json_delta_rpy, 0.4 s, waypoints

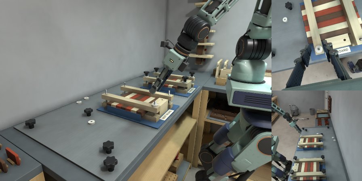R 390 239 176, 50 -8 -86, -14 -99 1, 39. Base. Camera 182 914 401, 39 -86 -32, -91 -41 0

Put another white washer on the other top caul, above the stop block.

{"arm": {"position": {"x": 0.0, "y": 0.1, "z": -0.1}}, "base": {"forward": 2.1, "left": 12.1, "turn_left": 0.0}}
